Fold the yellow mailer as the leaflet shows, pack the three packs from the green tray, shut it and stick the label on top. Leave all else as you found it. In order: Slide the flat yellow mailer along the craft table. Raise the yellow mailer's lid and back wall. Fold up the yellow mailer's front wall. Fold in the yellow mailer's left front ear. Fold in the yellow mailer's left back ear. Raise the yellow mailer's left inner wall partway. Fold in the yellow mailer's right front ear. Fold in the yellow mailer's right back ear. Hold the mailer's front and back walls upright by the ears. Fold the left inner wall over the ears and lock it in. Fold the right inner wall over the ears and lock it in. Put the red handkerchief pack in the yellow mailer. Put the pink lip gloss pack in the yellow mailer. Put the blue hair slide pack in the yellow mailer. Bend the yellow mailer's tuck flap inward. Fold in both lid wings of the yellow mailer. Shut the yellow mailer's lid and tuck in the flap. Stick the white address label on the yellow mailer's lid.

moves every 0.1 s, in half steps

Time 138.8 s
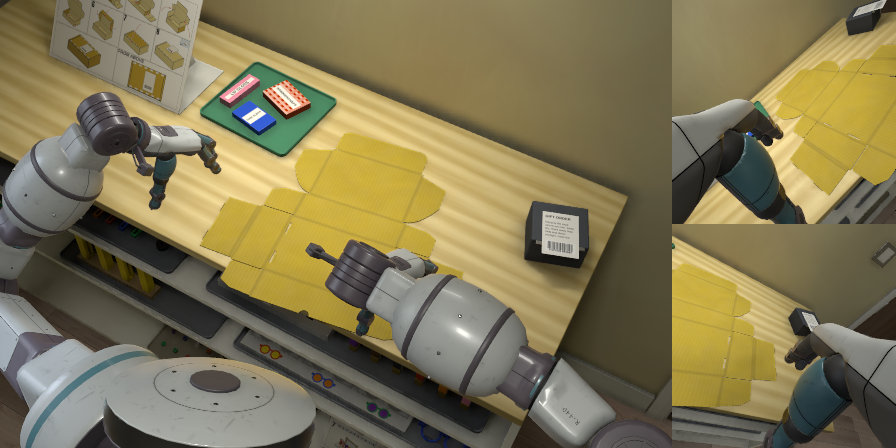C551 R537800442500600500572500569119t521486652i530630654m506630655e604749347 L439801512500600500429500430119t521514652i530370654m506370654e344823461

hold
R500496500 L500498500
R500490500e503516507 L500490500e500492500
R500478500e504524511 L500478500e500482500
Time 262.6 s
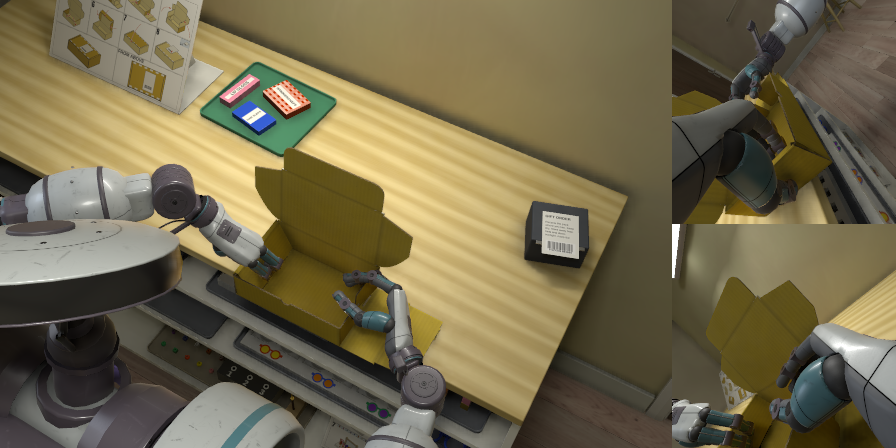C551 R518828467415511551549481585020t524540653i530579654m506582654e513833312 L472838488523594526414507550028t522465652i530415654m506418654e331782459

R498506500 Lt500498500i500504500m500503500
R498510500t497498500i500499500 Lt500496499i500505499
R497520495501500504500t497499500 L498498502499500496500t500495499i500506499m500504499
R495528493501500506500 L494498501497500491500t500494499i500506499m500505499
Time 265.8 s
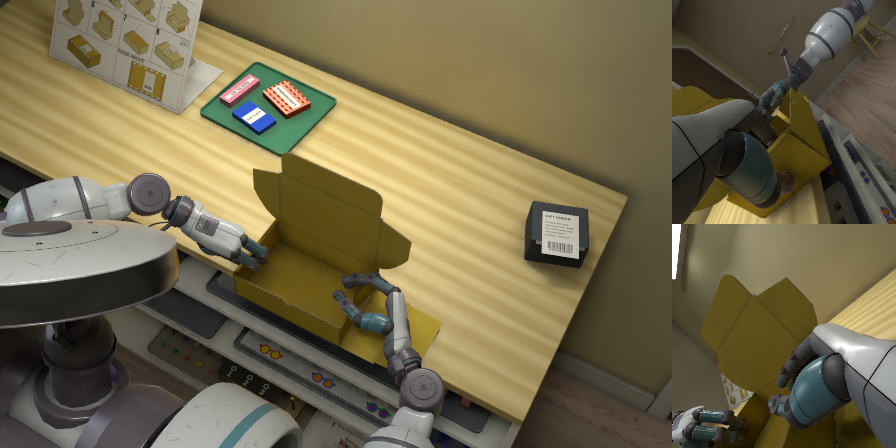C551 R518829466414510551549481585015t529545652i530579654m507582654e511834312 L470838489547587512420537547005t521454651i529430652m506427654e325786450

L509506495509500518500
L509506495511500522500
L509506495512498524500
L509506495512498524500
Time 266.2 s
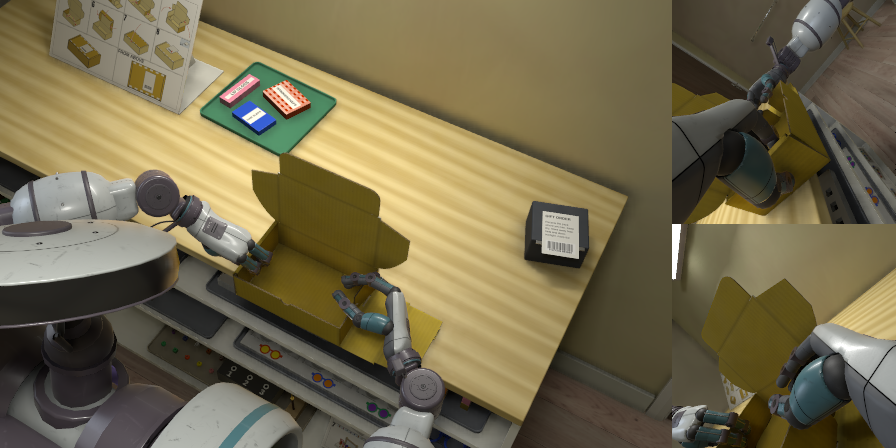C551 R518829467414510551549481585015t529545652i530579654m507582654e511834312 L470839489537591518416524549004t522455651i529431652m506429653e327782455

L509508497512500524500
L507512497512500524500
L507514497512500524500
L507516497512498524500
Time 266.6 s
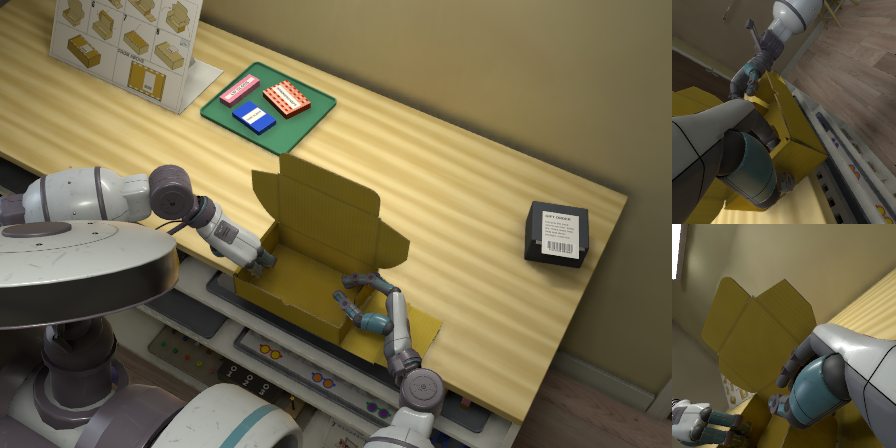C551 R518829466414510551549481585015t529545652i530579654m507582654e511834312 L471839488520594529414503550003t522455651i529431652m506430652e331781459

L505518497512500526500
L504520499512500526500t504473489i500509497m501509496
L504524499512500526500
L502526498514498527500t503473489i500512495m501506498
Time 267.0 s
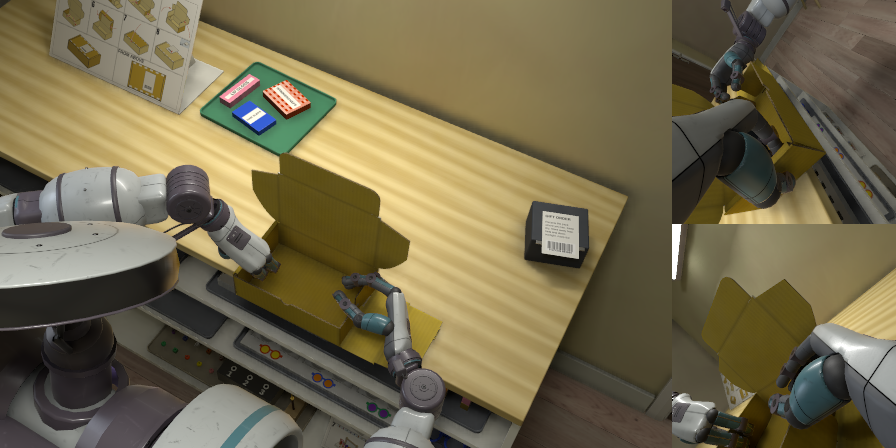C551 R518830466414510551549481585014t529546652i530579654m507582654e511834312 L471840488505593537415485550003t522455651i529431652m506432651e338782463

L502528498512498526500
L500530500512498526500
L500530502510500524500
hold
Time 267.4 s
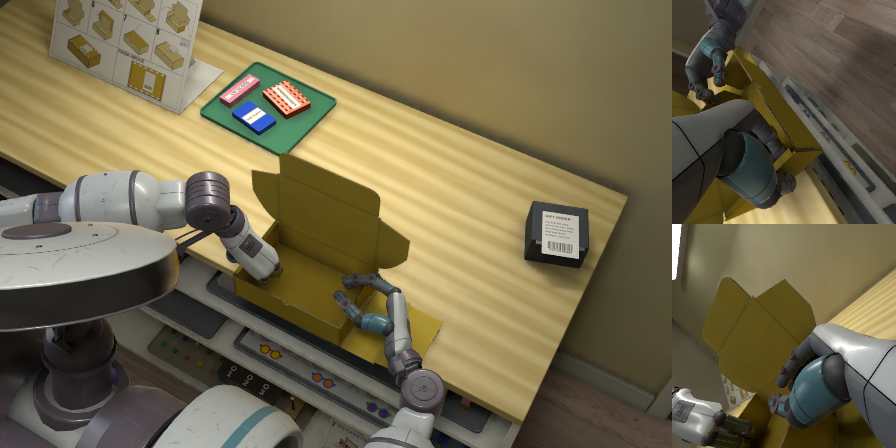C551 R518830466414510551549481585014t529546652i530579654m507582654e511834312 L472840488491588546418467547004t522457652i529433651m506433651e346784466

hold
hold
R498492500t493490501i500501500m499501500 L493522505496498499500t502480493i501507498m500503499
R503466494502502502500t493486501i500505500m499504500 L493516505495498493500t500495499i500502500m500501500
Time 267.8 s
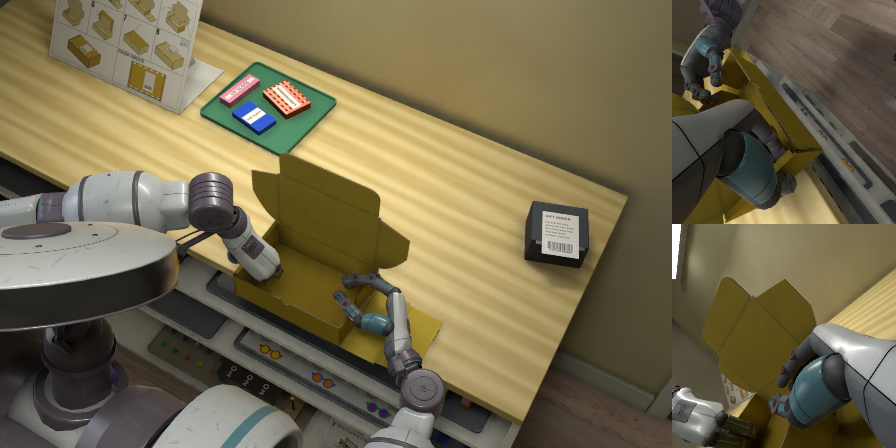C551 R518829466414510551548481585014t528546652i530579654m507583654e512834311 L472840488491588546419466547004t522458652i529433650m506433651e346784466

R519454473504504490500t494481501i500511501m499509500 L491510505492500489500t500501500i500499500m500499500
R535458447508504475500t498484500i500514500m499510500 L491504507490500484500
R542476428508502465500i500510500 L491502507489500480500t500500499i500499500m500498500
R542486428508502463500t500495500m500503500 L493502503487500480500t500501500i500499500m500498500
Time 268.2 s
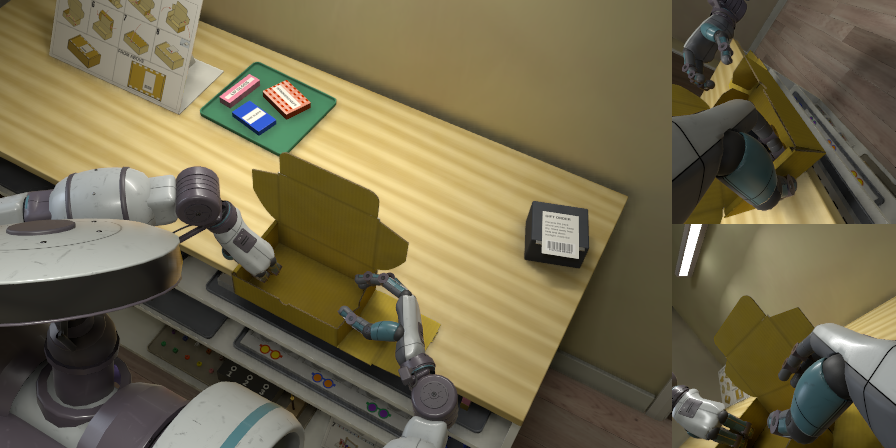C551 R524822457418521553547471584049t521524653i530593654m506593654e517831301 L471840488501592539415480549008t522460652i529431651m506432651e340783464

R536496439510500463500 L495502503487500480500t500503500i500496500m500496500e466486486
R526506452510496463500 L496504501487500480500t500508500i500487502m500489501
R518512466512492463500 L496506501491500482500t499511501i500482503m500484503
R512516476512492463500 L496502499492500485500t499512501i501482503m500483503
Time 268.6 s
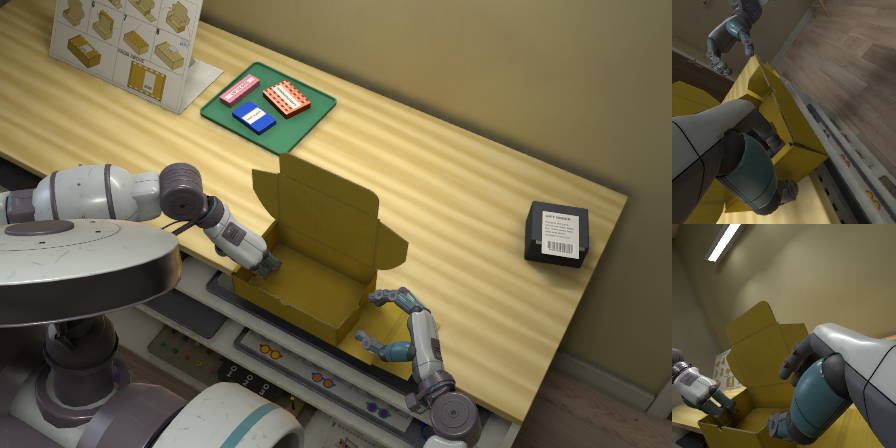C551 R530822446425539554535454581052t521522653i530594654m506594654e519828293 L471839489514594531414496550027t522467652i529419653m506421652e334780461

R509516479512490463500 L491476491t499511501i501485502m500486502
R509514479510490463500 L491444482
R509514479510490463500 L498422473496496501500i500497500m500496500
R507516479512492463500 L510418475489492504500
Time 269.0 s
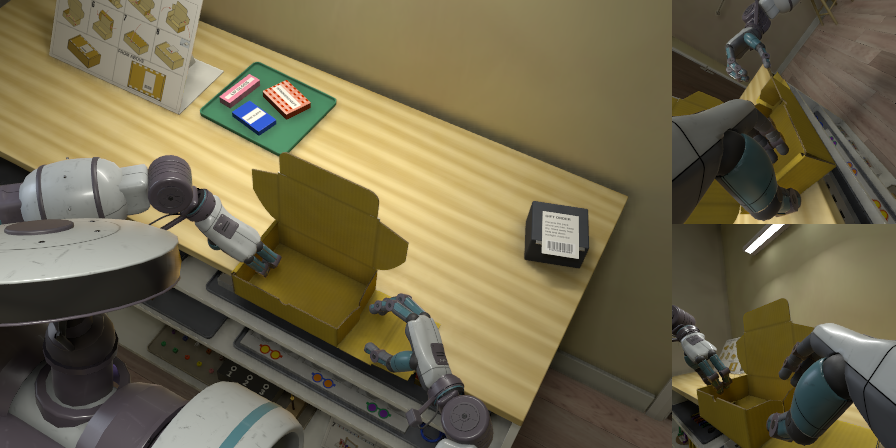C551 R532824443433551553518442579052t521522653i530594654m506594654e522827292 L470831486518594530413500550051t521478653i530404655m506407654e330776462

R507518479512492461500 L539436484481488507500i500502500
R507518479510490463500 L565462498474484510500i500501500m500499500
R507518479510490463500 L580490509469480513500
R509516479512490463500 L577512514468482513500
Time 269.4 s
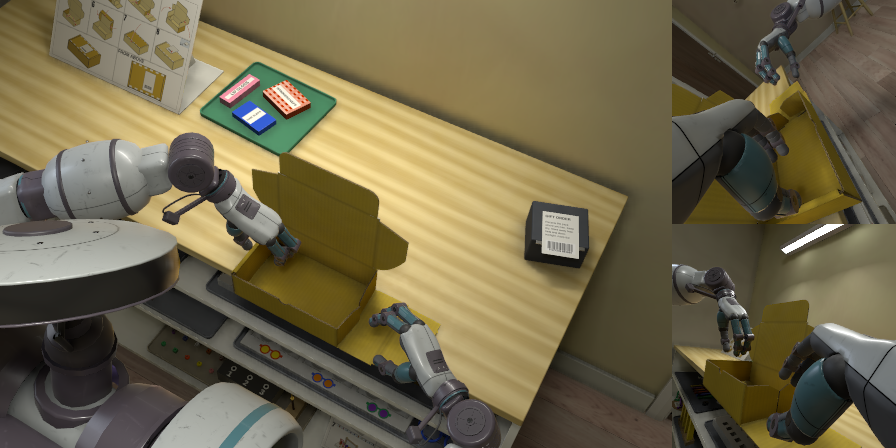C551 R534828438447565555494433574052t521522653i530594654m506594654e523825289 L480819484508598515408502539052t521479653i530406654m506406654e344779468

R508516477512492463500 L562550518470488511500
R506514477510492463500 L543580521474496510500
R504516478510492463500 L527592521474498508500
R505514479512490463500 L516584517473500506500
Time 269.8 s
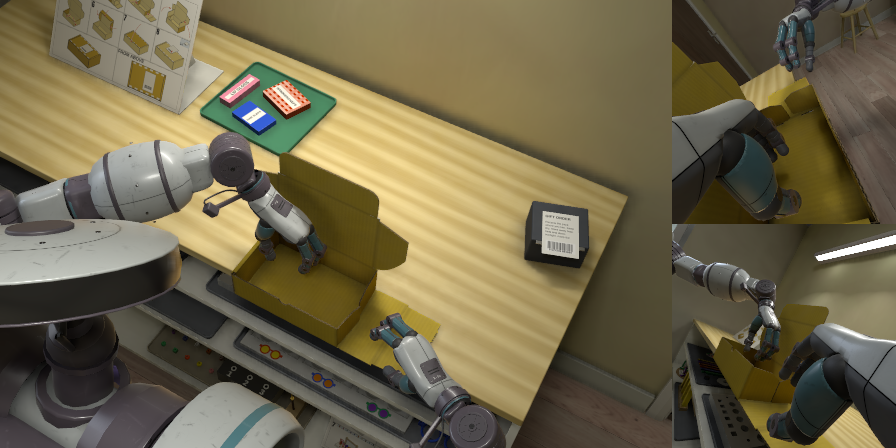C551 R536831433462573558471432567052t521522653i530594654m506594654e524824285 L490833487500600495406501534052t521479653i530406654m506406654e360786470

R507518479512490463500 L507568509479500503500
R508516477510490463500 L503550505488498500500
R508516477510492463500 L500538502
R506516477512492461500 L498532500
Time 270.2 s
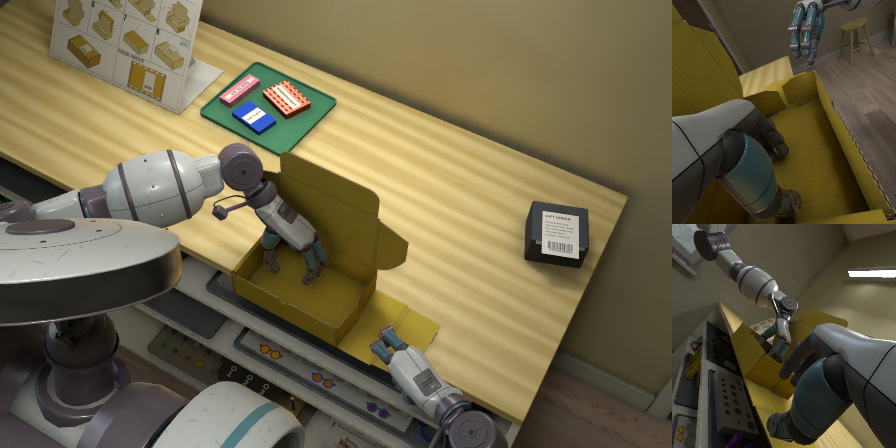C551 R538834430476576561452436560052t521522653i530594654m506594654e524822281 L491843488498599484406504533052t521479653i530406654m506406654e364791468

R505518479512492463500 L498522498500500500500
R505518479512490463500
R507520481510490463500
R509518481510492463500
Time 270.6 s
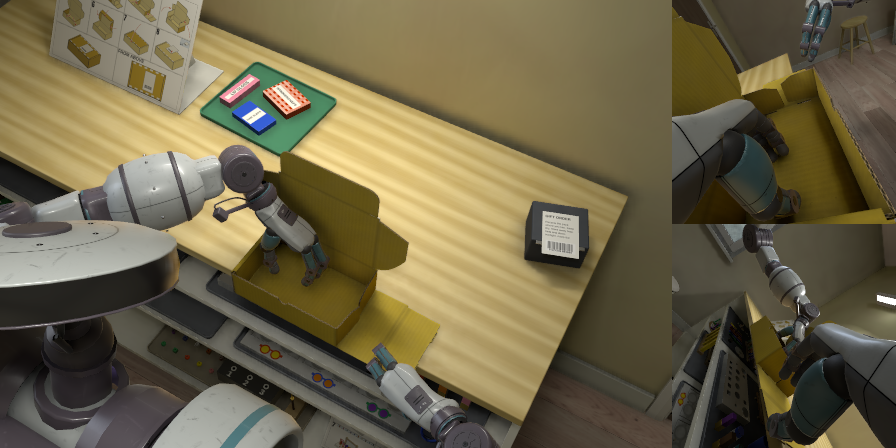C551 R540837425492574567432447551052t521522653i530594654m506594654e523820275 L491844488498599485406503533052t521478653i530406654m506406654e365790468

R509516481510492463500 Lt501500500m499500501
R507518479512492463500
R509518479512492461500
R509520479512492461500 Lm499499501
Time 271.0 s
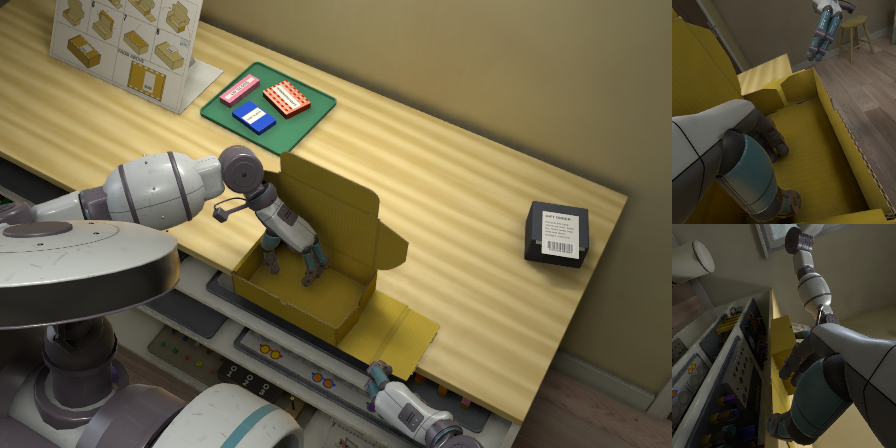C551 R543841420509568573416466542052t521522653i530594654m506594654e520818269 L491844488498599485406503534052t521479653i530406654m506406654e365791468

R509520483512492463500 Lt501499501
R506530487514492466500
R505556497517494468500
R505582509523498471500 Lm500499501
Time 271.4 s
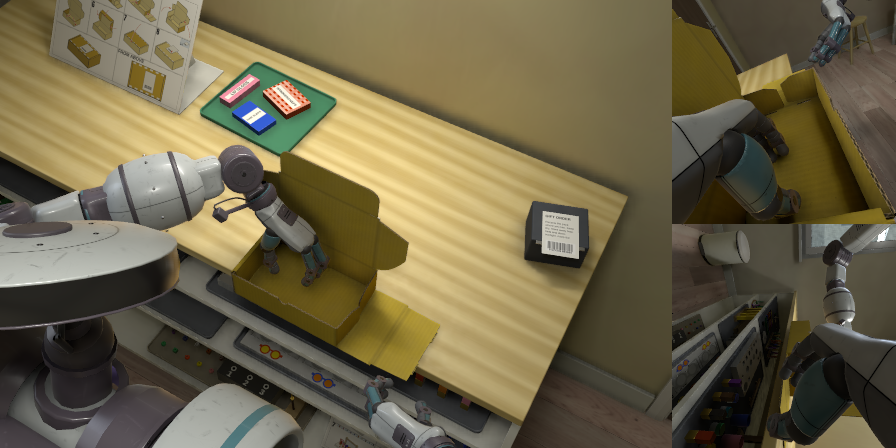C551 R544845417520558579408483535052t521522653i530594654m506594654e515818265 L491844488498599485406503534052t521478653i530406654m506406654e365791468

R503590517526500478500 Lt502500500
R501582518523500483500
R500552514513502492500 Lm500498501
R501520508505502497500
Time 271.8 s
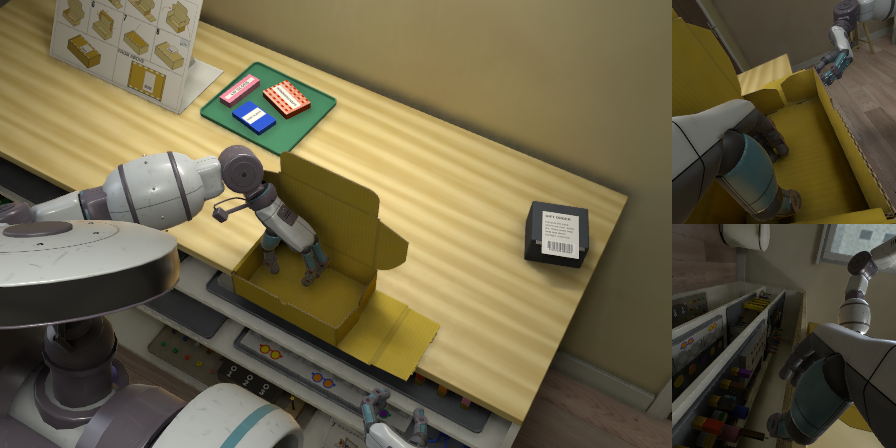C551 R545862420526540588406490532052t521522653i530594654m506594654e503824270 L491844488498599485406503534052t521478653i530406654m506406654e365791468

hold
R502500500
R503500505
R512498526498502500500 Lt502499501m499498502
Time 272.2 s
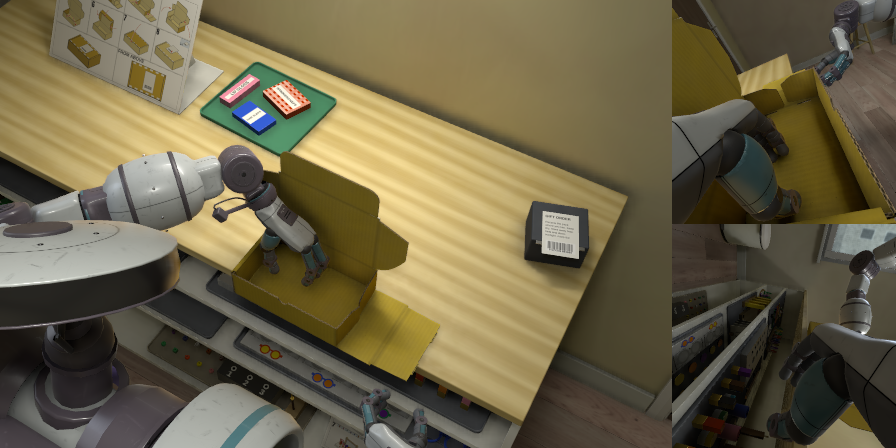C551 R545862421527539588406491533052t521522653i530594654m506594654e503824270 L491844488498599485406503534052t521478653i530406654m506406654e365791468

R523492546
R527474545498502500500
R525456530 Lm499497501
R518440515495496505500
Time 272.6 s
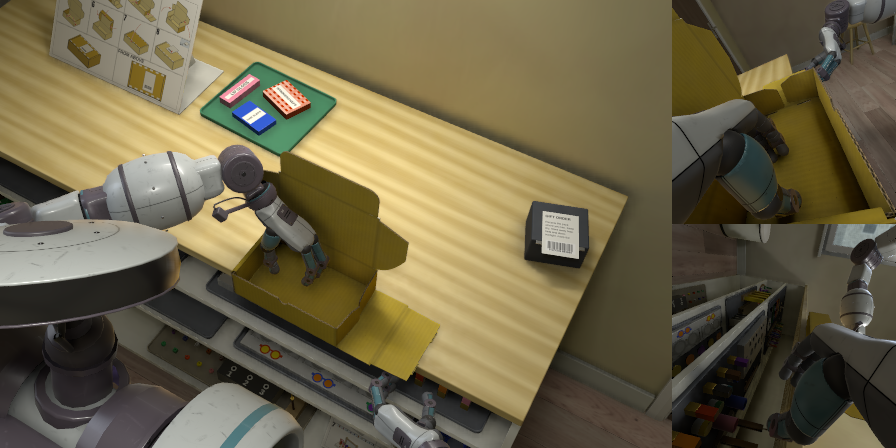C551 R549858428528540587406491534052t521522653i530594654m506594654e509825275 L491844488498599485406503534052t521478654i530406654m506407655e364791468

R515432510492490509500
R512428514490486515500
R509430520489482520500 Lt502500500
R499436528488478526500
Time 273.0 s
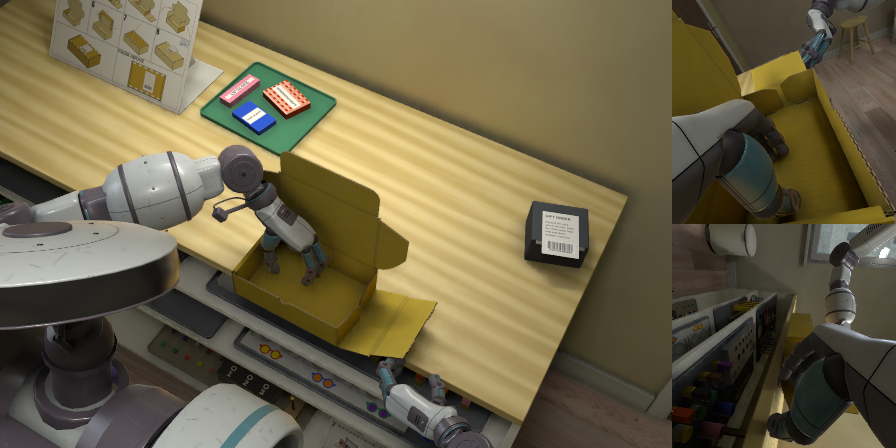C551 R551843430517548586405485527052t521522653i530594654m506594654e523821278 L491844488498599486406503534051t521478654i530406654m505406655e365791468

R492444535487476528500 Lm500497501
R489448541487474530500m499500500 Lt502500500
R487450542487474530500
R480456545489476533500
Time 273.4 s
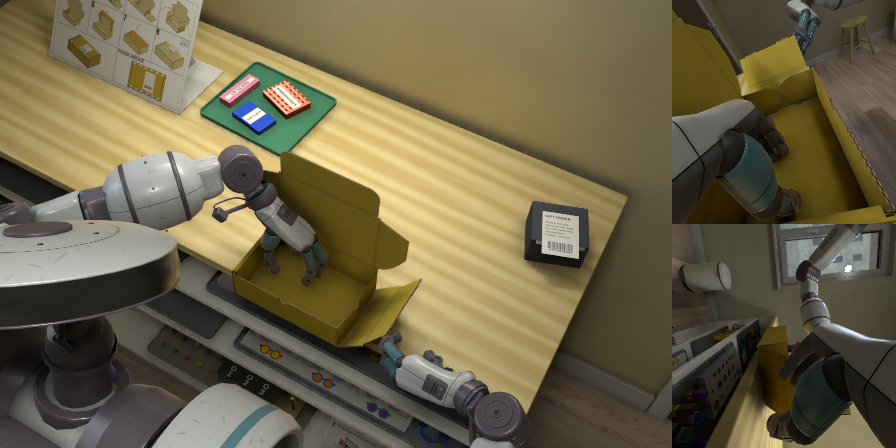C551 R548832437491556582406467513052t521522653i530594654m506594654e538819290 L491844488498599485406503534052t521478653i530406654m506406654e364791468

R470466548489480533500 Lm500497501
R461474550487482532500
R459476554487484530500
R457478554487484530500m500501500
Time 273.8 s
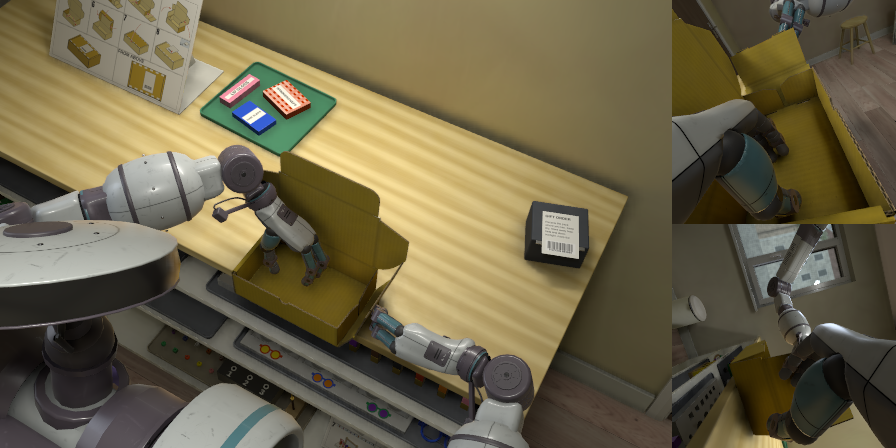C551 R540826447468558575415448504052t521522653i530594654m505594654e543820306 L491844488498599486406503533052t522478653i530406654m506406654e364791468

R455480552487486530500
R452484549482490523500
R448492546477496517500
R442500543475502506500 Lt501501500
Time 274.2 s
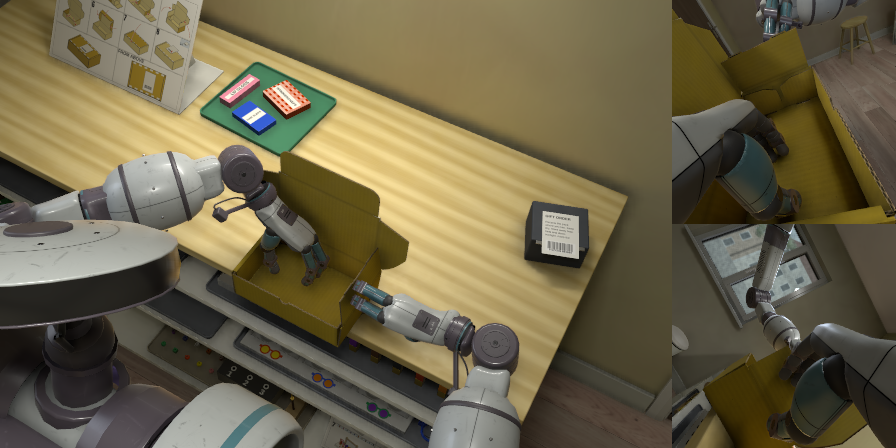C551 R531823455453559566424435504052t521522653i530594654m506594654e544821320 L491844488498599485406503533052t522478653i530406654m506406654e364791468

R441510539474508500500
R447518530475514494500
R456526519477520492500i500503501
R468526507479528491500i501503501 Lt501500501
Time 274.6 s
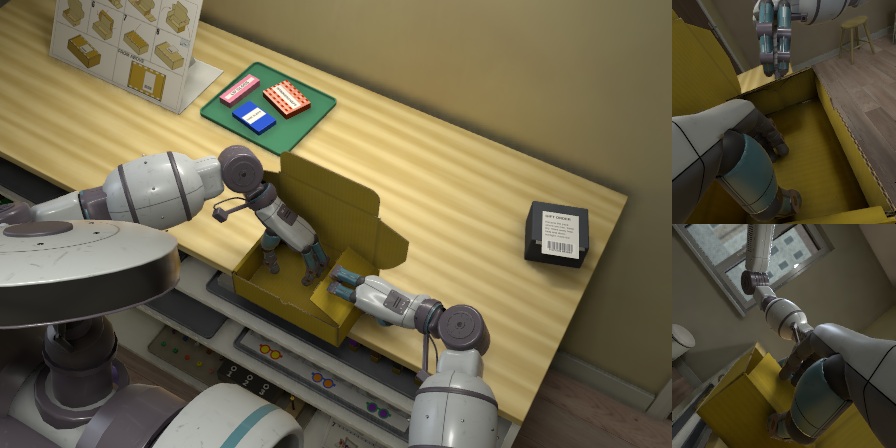C551 R519826462459572556425439524052t521522653i529593654m506594654e544821322 L491844488498599485406503533052t522478653i530406654m506406654e364791468

R480524499483532491500
R484536497485526490500t504500501
R488546498488518488500t507499501 Lm500496501
R494534501t508500501
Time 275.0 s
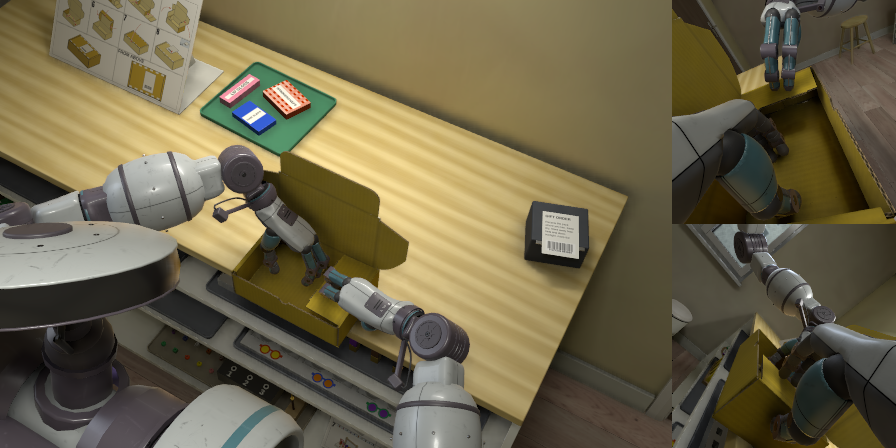C551 R517831461476581554426449544053t517522653i530596655m506594654e543820315 L491844488498599486406503533052t521478653i530406654m506406654e365791468

R496520501496502497500t508500501
Rt509500501
Rt509500501i500499500
Rt507499500m500498500 Lt501501500
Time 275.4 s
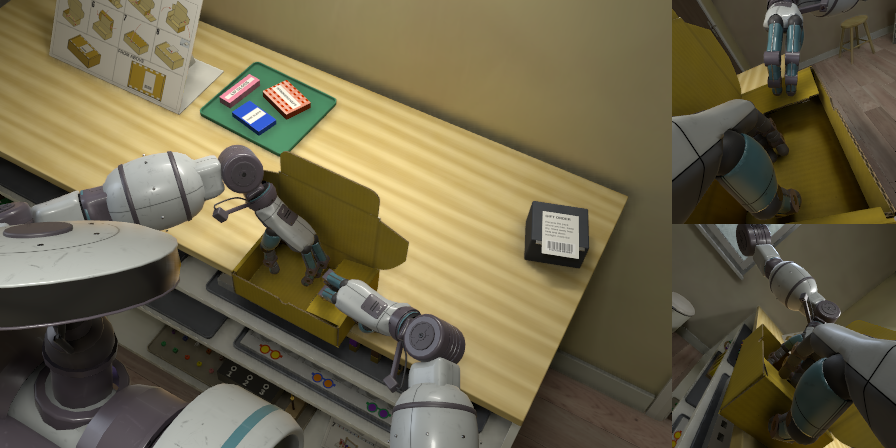C551 R517833461478582553426451545053t520521653i530595655m506594654e544820315 L491844488498599486406503533052t521478653i530406654m506406654e365791468

R498514502498500498500t502500500m500495500
R498518502495500493500 Lm500497502
R497516504493500491500m500495500
R497512504492498489500m500495500
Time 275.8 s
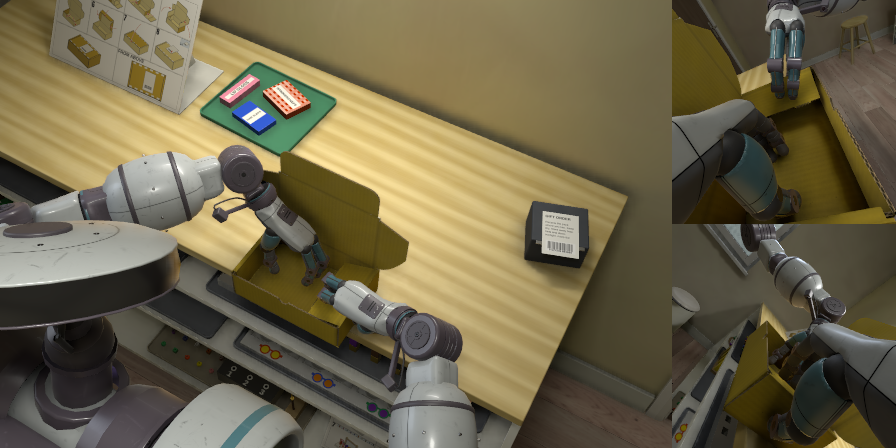C551 R517834461481584552424454546050t520521653i530594655m506590654e545820315 L491844488498599486406503533052t521478653i530406654m506406654e364791468

R498512502492498487500m500495500 L498520498
R500512502490500484500t502506500i500495500m500499500
R500512502489500482500i500495499
R502512502489500482500
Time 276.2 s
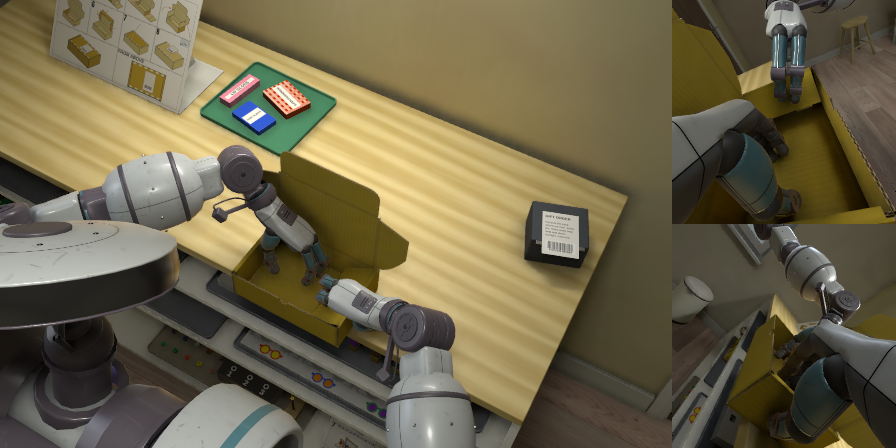C551 R517836461490588546420466549045t520523653i530592655m505587654e548818318 L491844488499599485406503533052t521478653i530406654m506406655e364791468

R502512502489498482500t501506499i500495499m501497499
R500512502488498484500 Lt501501501m500496501
R500510502488500484500t501503500m500496500
R502510502488500484500t502503500i500497500m500497500
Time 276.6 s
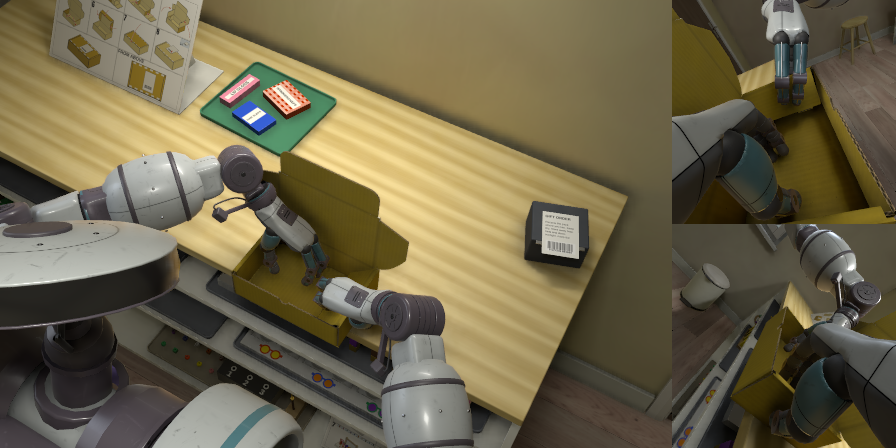C551 R517837461501592539416479551039t520527652i530589654m506585654e551816322 L491844488498599485406503533052t522478653i530406654m506406655e364791468

R502512500489500482500i500497500
R504510501491500482500t502504500i500497500m500498500
R504510499492500487500t501503500i500497500m500498500
R506508499493498491500t501503500m500498500
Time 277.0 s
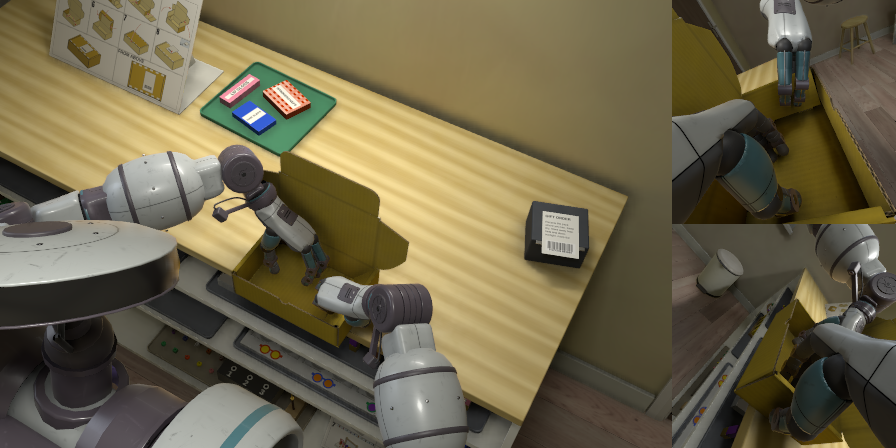C551 R518838460511594533415492552034t521530653i530586654m506582654e553815325 L491844488498599486406503533051t522478654i530406654m506406654e365791468

R506508499498498500500t500503500i500497500m500497500 Lm499496501
R509506497503500507500t501503500i500497500m500498500
R511506496506500513500t500503500i500496500m500498500 Lt500502500
R513506496510500516500t501504499i500496499m500497499
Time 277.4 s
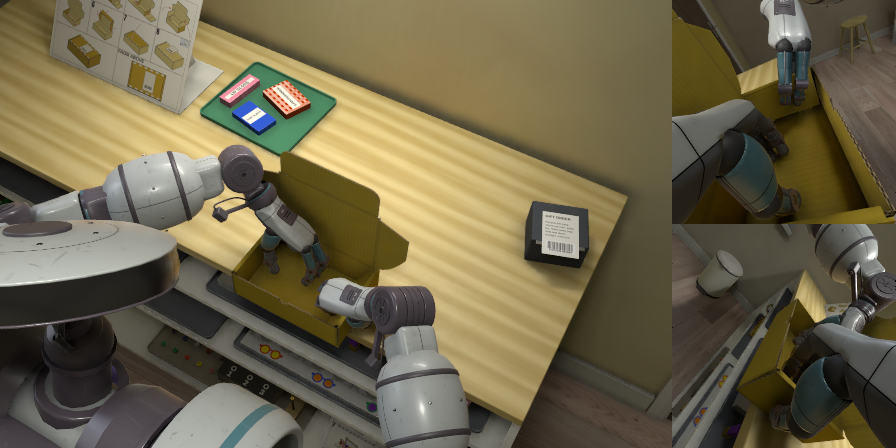C551 R519839460508594534415489552029t521533653i530584655m506581655e553815324 L491844488498599485406503533051t521478653i530406654m506405654e365791468

R513506496510500516500t501504499i500495499m500496499 Lt501503500
R513506496508500515500t501505500i500494499m500495499
R511504498t501504500i500493499m500494499
Rt501505500i500493499m500493498
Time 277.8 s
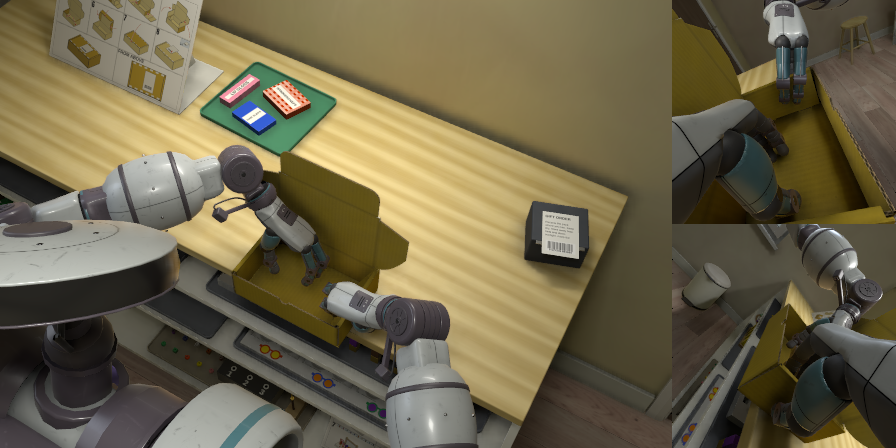C551 R520839459499592539417478551023t521537652i530582654m506580655e552815319 L491844488498599485406503533052t521478653i530406654m505406654e364791468

Rt501505499i500492498m500492497
Rt501507498i500493498m500492497
Rt501508498i500493498 Lm500497502
Rt501508498
Rt501509498i499493498m501493497
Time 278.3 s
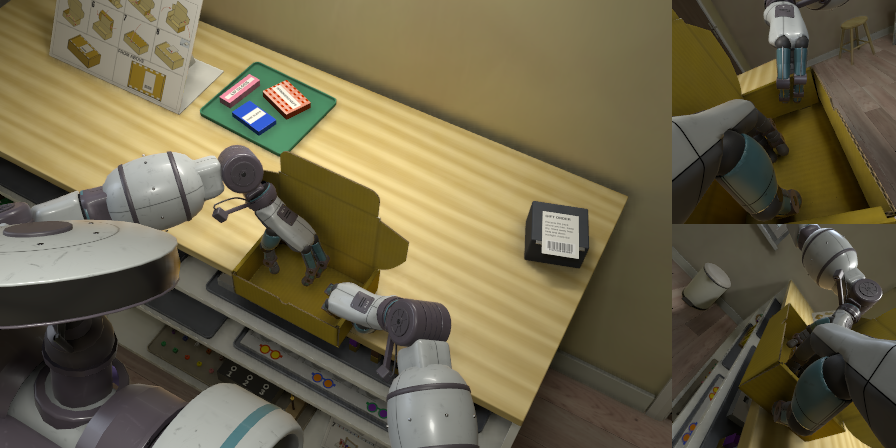C551 R520839459499592539417478551017t521540652i530578654m506577654e552815319 L491844488498599485406504533052t522479653i530406654m506406655e365791468

Rt502510498i499492498m501492497
R502502500502500502500t502511497
R502502500505500509500t502512497i500491498m500491497
R504502501510500516500t502513496i500490497 Lm500496501
R504502501511500518500t502514496i500489497m500490496
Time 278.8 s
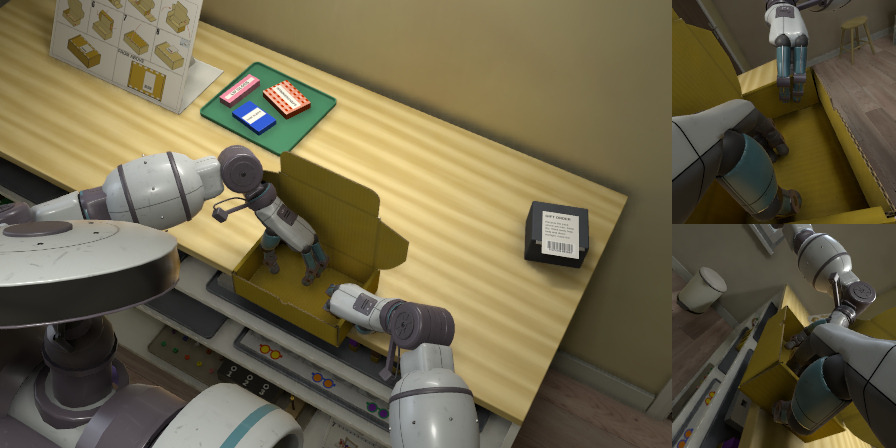C551 R520839459495590542418472550017t521540652i530577654m506577655e551816317 L491844488499599485406504533052t522479653i530406654m506406655e364791468

R502504500511500518500
R502502502t503516495i499489496m500489495
Lm500495502
R499502504502500502500t504517495i500488496m501488495
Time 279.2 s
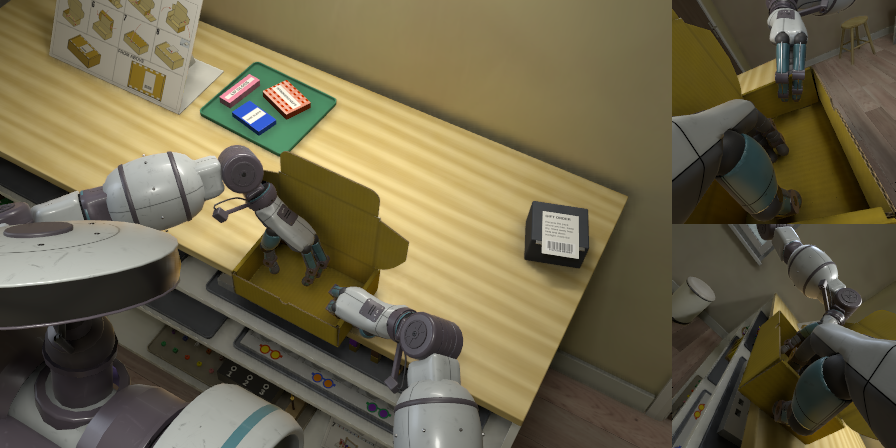C551 R520839459488588546420464548015t520540651i529576654m505576655e549817315 L491844488498599485406503533052t522479653i530406654m506406654e364791468

Lt500501501
Rt503519494
hold
Rt503521493i499490496m500490495
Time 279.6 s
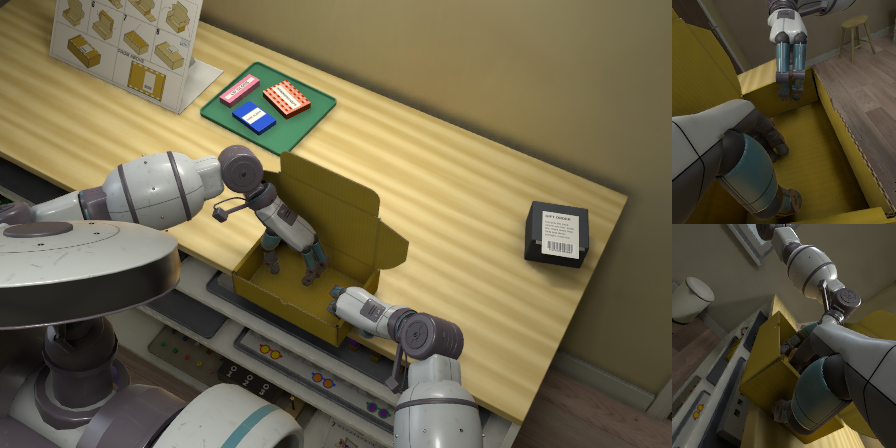C551 R520839459488587547420463548012t521541651i530573653m506574655e549817314 L491844488498599485406503533052t522478654i530406654m506406655e364791468

Lm500495501
Rt504522493i499489496m500489495
hold
R495502503497500495500t504523492i500489496m501489495
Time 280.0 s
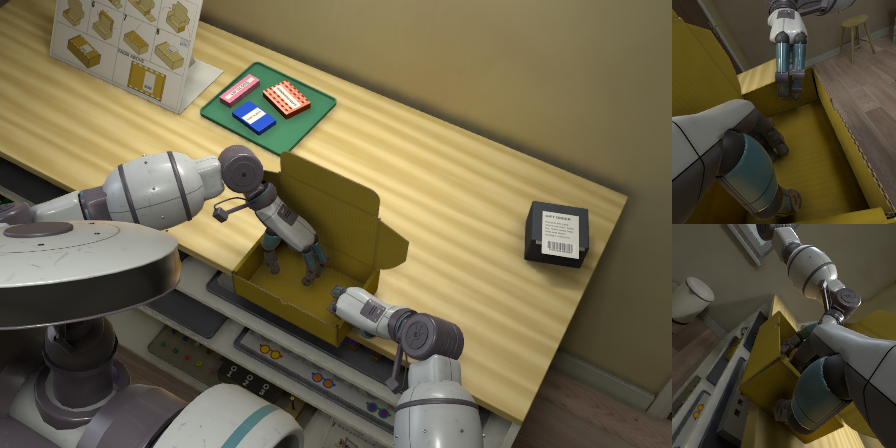C551 R521839459488587547420463548011t521542651i529572653m506574654e549817314 L491844488498599486406503533052t521478654i530406654m506406655e364791468

R495500505492500489500t504524492
R493500505489500482500t504525491i500489496m501489495
R493500505487500480500 Lt500502500
R493502505487500480500t503526490i499488495m500489495
